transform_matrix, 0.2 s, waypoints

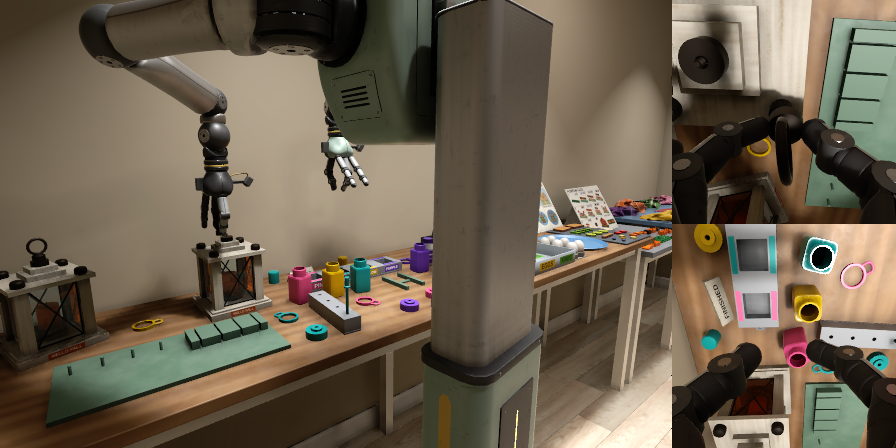R 479 -203 330, -1 0 -100, -100 7 1, 29, tips 0 -24 145, 23 102 129, 0 23 146, -23 101 131. L 535 163 243, 3 0 -100, -99 16 -3, 19, tips 0 20 145, 23 -77 145, 0 -17 146, -23 -78 145. Base. Camera -397 569 426, 74 -64 -18, -66 -75 -2
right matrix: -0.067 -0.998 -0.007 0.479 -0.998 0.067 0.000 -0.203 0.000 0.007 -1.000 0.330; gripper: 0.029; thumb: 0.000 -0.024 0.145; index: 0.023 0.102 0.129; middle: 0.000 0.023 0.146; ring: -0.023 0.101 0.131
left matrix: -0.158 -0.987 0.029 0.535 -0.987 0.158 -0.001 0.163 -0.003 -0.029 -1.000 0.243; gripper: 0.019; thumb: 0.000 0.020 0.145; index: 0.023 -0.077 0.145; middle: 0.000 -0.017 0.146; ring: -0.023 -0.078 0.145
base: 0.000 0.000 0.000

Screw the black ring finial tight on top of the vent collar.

right matrix: -0.066 -0.998 -0.007 0.478 -0.998 0.066 0.001 -0.203 0.000 0.007 -1.000 0.329; gripper: 0.030; thumb: 0.000 -0.025 0.145; index: 0.023 0.102 0.130; middle: 0.000 0.022 0.146; ring: -0.023 0.104 0.128
left matrix: 0.086 -0.996 0.035 0.575 -0.996 -0.086 0.002 0.141 0.001 -0.035 -0.999 0.246; gripper: 0.005; thumb: 0.000 0.012 0.142; index: 0.023 -0.078 0.145; middle: 0.000 -0.004 0.142
